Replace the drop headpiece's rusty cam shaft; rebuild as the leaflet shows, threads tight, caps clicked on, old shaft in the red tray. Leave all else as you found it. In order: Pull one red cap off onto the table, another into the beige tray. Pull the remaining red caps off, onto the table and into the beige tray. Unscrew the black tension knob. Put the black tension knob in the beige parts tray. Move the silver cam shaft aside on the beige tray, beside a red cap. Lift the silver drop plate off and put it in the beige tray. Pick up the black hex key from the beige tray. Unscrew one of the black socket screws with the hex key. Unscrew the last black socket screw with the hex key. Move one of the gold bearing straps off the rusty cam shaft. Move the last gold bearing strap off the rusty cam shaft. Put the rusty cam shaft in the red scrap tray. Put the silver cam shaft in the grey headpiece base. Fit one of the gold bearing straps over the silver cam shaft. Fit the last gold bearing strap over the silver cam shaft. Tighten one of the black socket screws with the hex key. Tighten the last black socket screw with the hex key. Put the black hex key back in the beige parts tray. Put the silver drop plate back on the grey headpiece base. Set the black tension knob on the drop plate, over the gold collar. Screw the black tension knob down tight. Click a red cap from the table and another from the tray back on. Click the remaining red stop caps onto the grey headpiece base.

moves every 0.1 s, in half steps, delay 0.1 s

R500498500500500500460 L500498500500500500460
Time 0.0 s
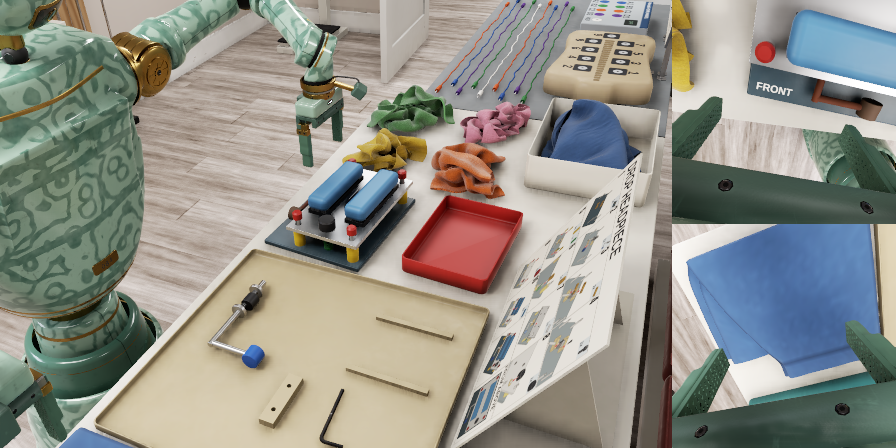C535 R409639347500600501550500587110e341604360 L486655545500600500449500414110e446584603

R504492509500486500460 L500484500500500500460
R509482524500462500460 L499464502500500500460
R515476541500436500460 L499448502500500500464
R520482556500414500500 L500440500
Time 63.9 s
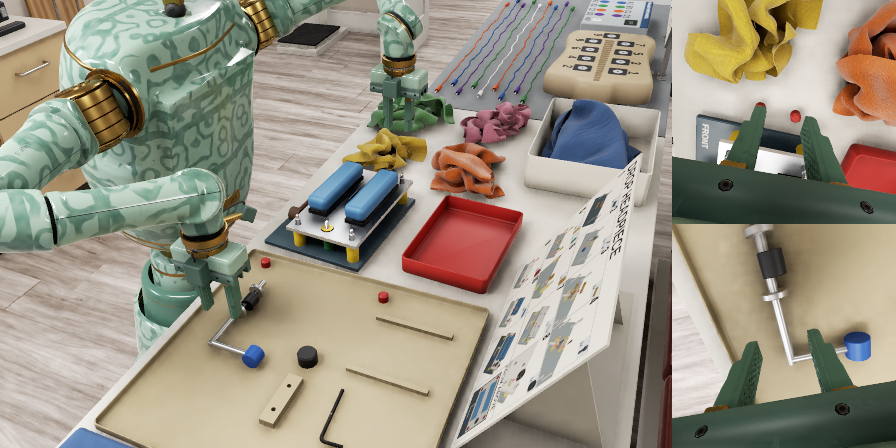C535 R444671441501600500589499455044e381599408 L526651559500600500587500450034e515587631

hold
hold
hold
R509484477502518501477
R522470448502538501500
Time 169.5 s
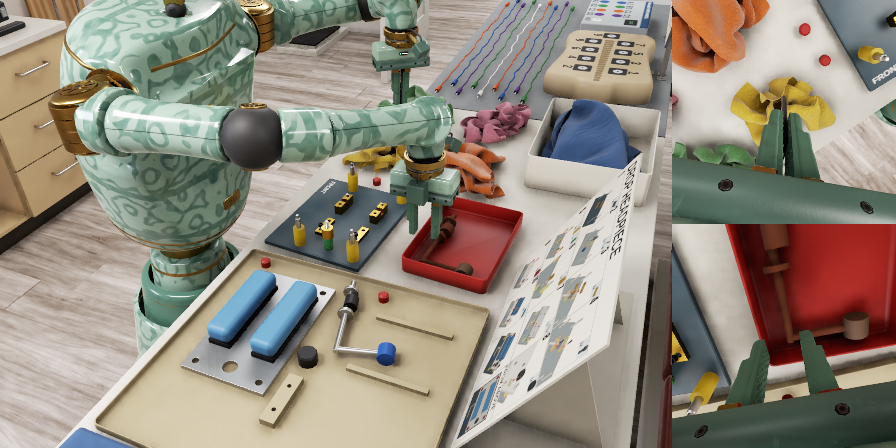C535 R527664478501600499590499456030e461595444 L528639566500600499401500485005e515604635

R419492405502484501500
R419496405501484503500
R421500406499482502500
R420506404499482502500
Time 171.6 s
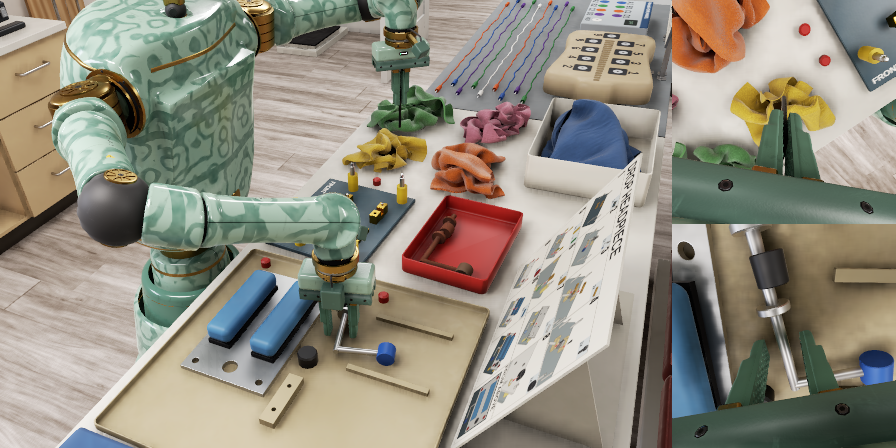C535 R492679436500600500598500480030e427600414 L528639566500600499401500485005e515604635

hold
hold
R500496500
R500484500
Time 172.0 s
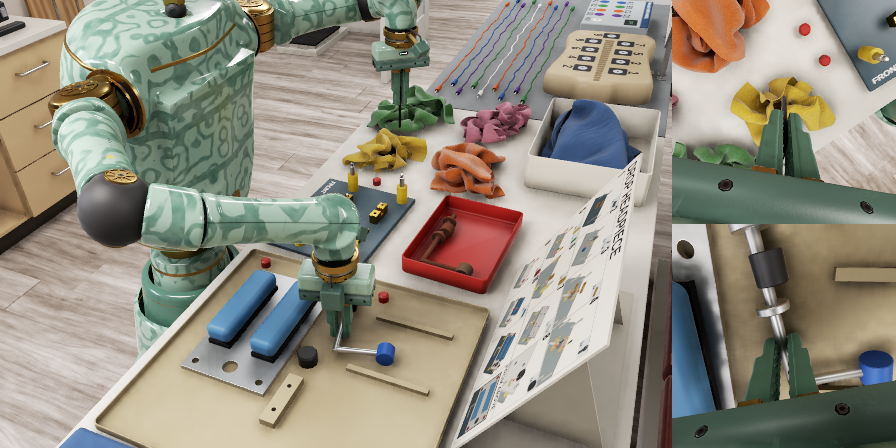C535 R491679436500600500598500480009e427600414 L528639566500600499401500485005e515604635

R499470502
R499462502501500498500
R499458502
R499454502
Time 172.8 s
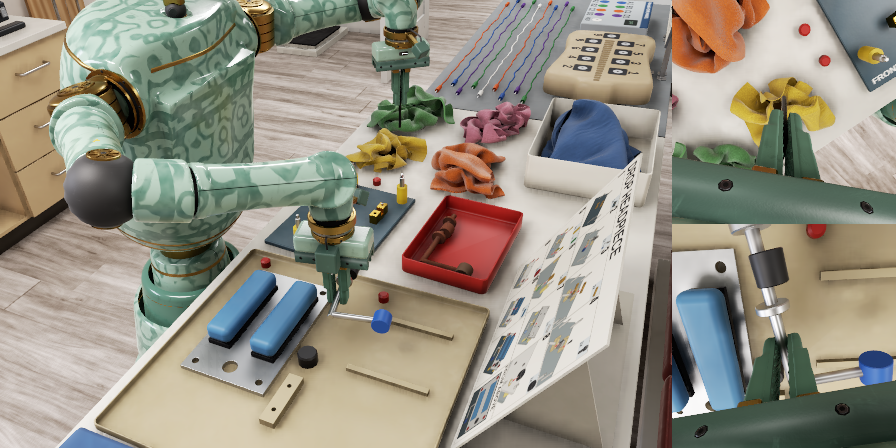C535 R491660443500600500594500466009e426591414 L527639566500600499401500485005e515604635

R496464600502556501500
R494482608502562501500
R496490609501562498500
R495494611501564498500
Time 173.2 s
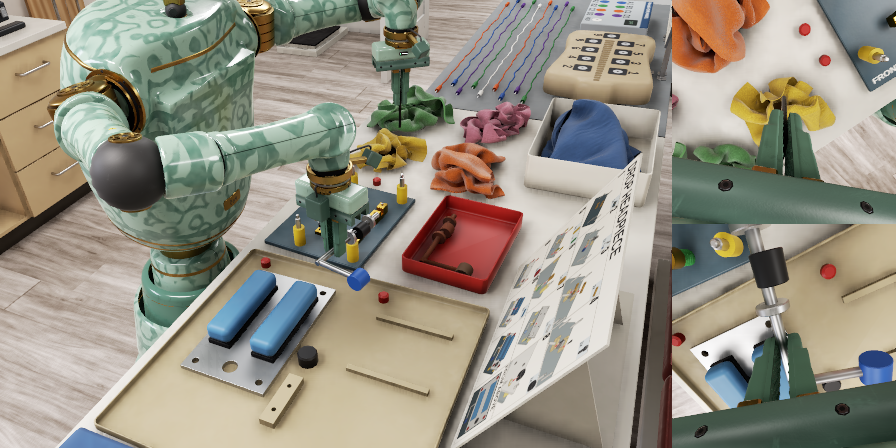C535 R490656465500600499570500429009e435590419 L528639566500600499401500485005e515604635

R495498611503562499500
R495500611503564499500
R496498612503564499500
R496498609500564500500
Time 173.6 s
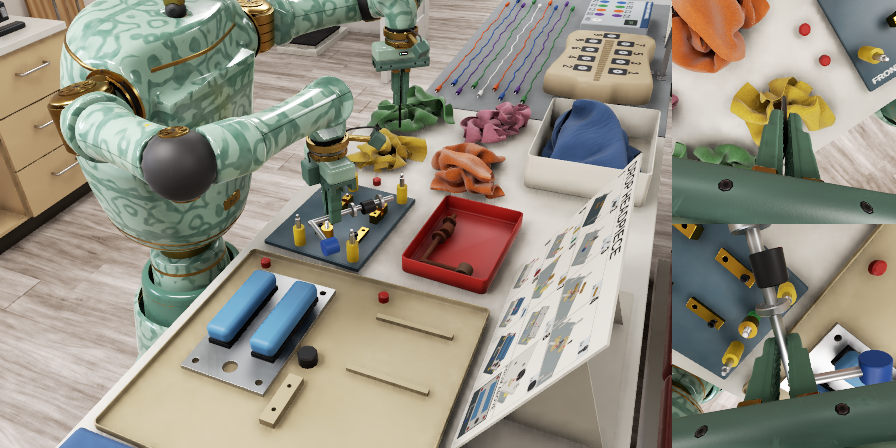C535 R490655488500600500530500405009e449594429 L528639566500600499401500485005e515604635

R495500611500564500500
R496502612501564498500
R496506609501562498500
R495514606501560498500
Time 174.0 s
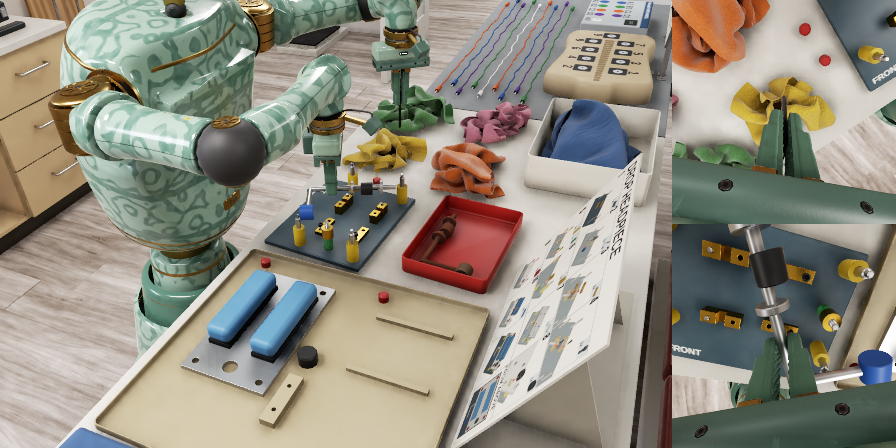C535 R489656512500600500484500401009e462599445 L528639566500600499401500485005e515604635

R495526602501558498500
R495540579503546499500
R497548552502532501500
R497542524500516500500
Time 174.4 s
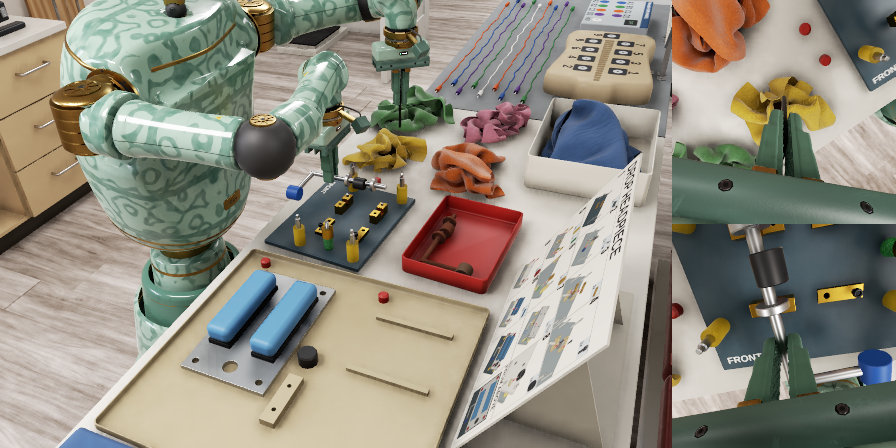C535 R488664529500600501451501413009e468607459 L528639566500600499401500485005e515604635

R498532508
R500526500
R498524499
R499514497
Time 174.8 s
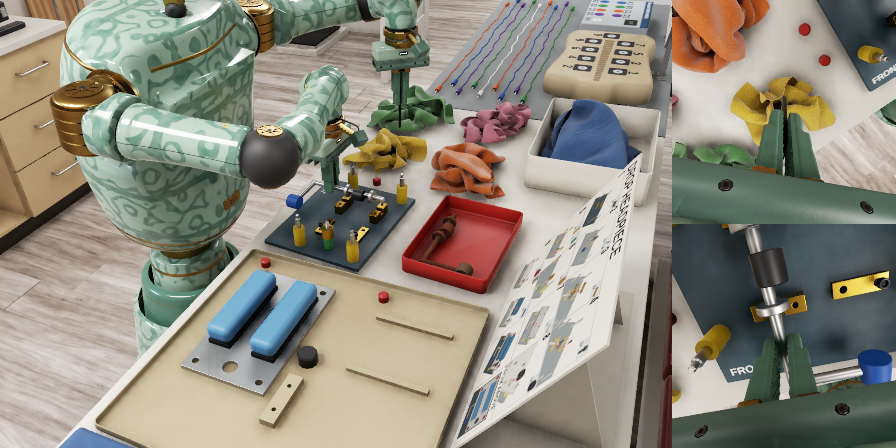C535 R488671530500600501450500414009e468612460 L528639566500600499401500485005e515604635

hold
hold
hold
R500508500
R500518500497498501500
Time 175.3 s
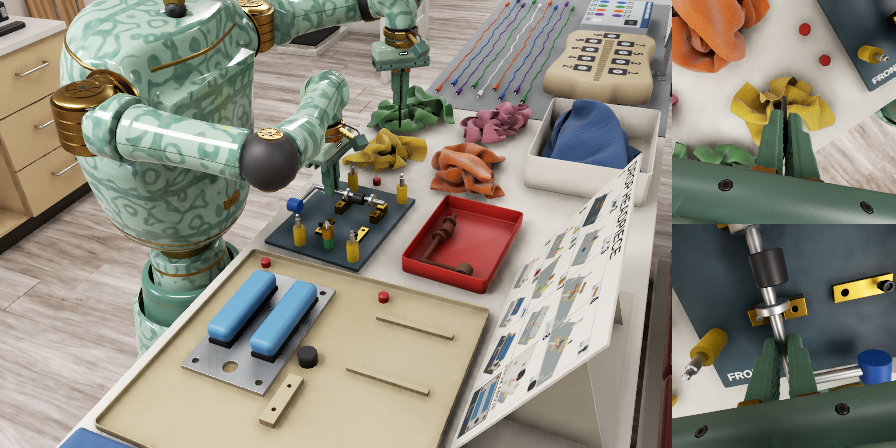C535 R488672530500600501450501414009e468612460 L528639566500600499401500485005e515604635

R497520501
R497518501
R498516499
R500514500
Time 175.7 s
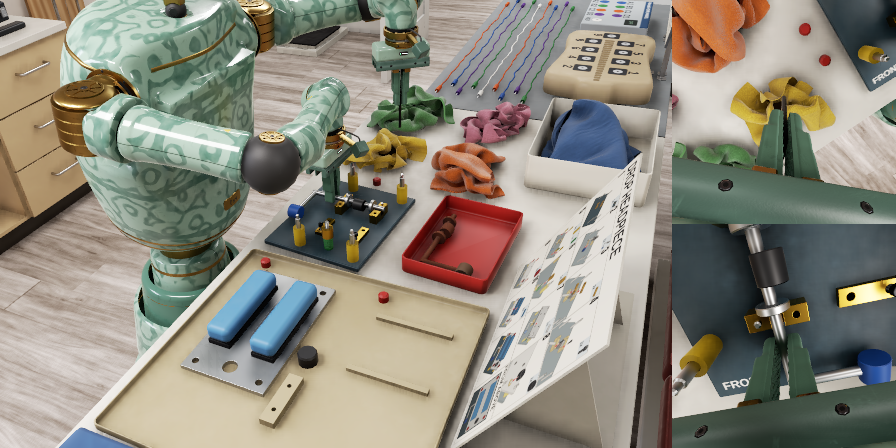C535 R488676530500600500450499413009e468615461 L527639566500600499401500485005e515604635

R500508500
hold
hold
R500498500500500500500
hold
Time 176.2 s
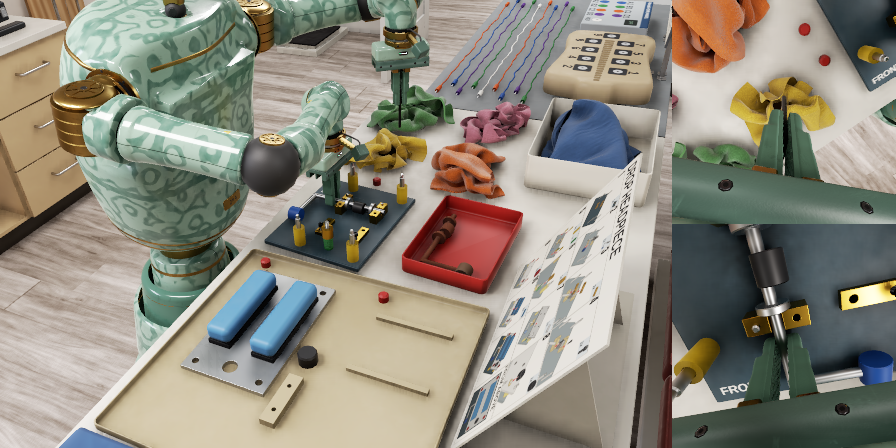C535 R488677530500600499450499413009e468615461 L527639566500600499401500485005e515604635

hold
hold
R500500500500500500540
R500500500500500500540
R500500500500500500540
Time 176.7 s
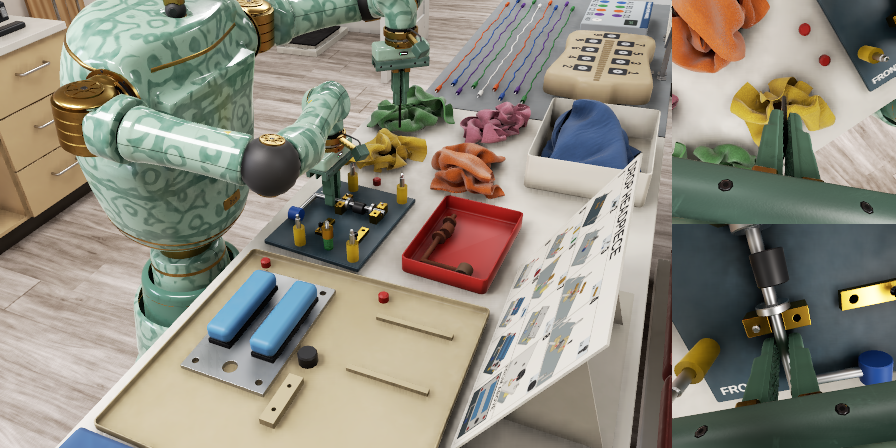C535 R488677530499600500450499413042e468615461 L527639566500600499401500485005e515604635

R497500501500500500522
R497498501
hold
R500498500
R500492500
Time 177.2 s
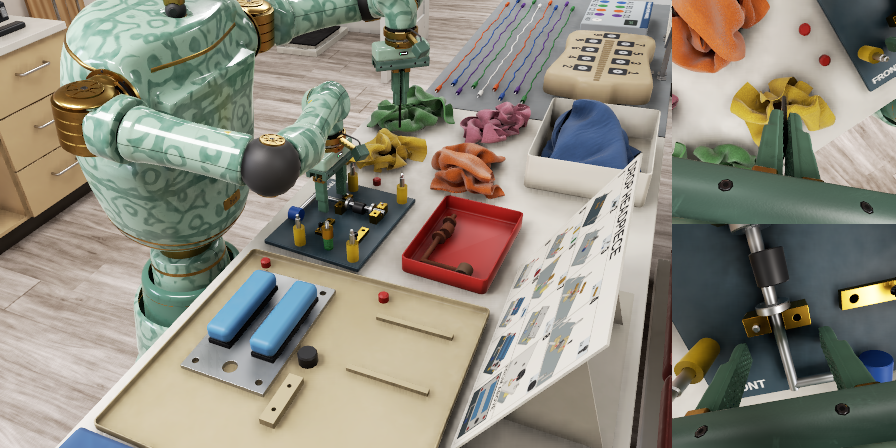C535 R488677530499600500450499413064e468615461 L528639566500600499401500485005e515604635

R498482499
R498472496
R496466491
R492468467
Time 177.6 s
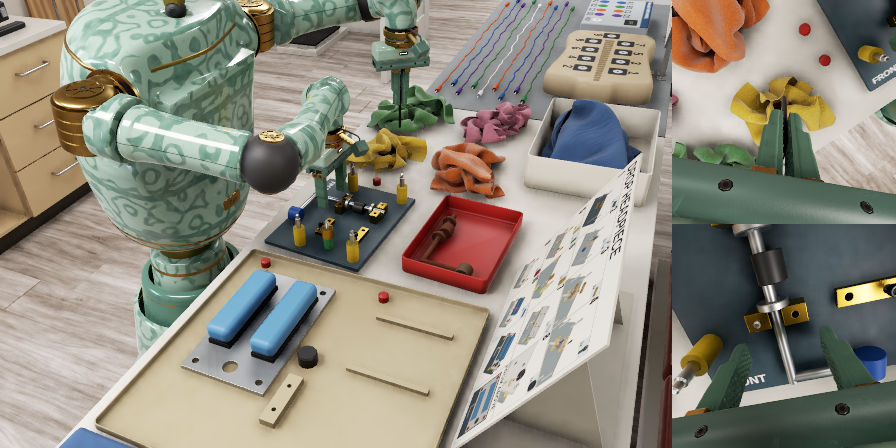C535 R488673529500600500450499413064e468611460 L528639566500600499401500485005e515604635

R487478439501500498500
R484490421
R483500415
R485514435
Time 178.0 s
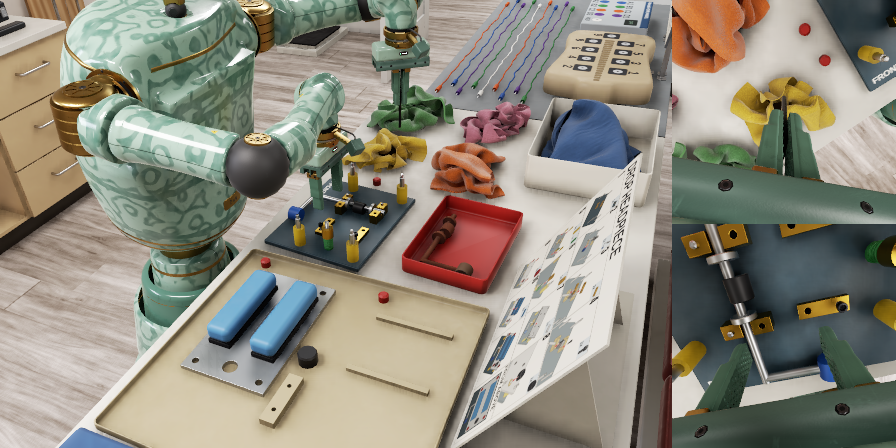C535 R485669516501600500450501413064e462609445 L527639566500600499401500485005e515604635

R491524464
R495522488
hold
hold
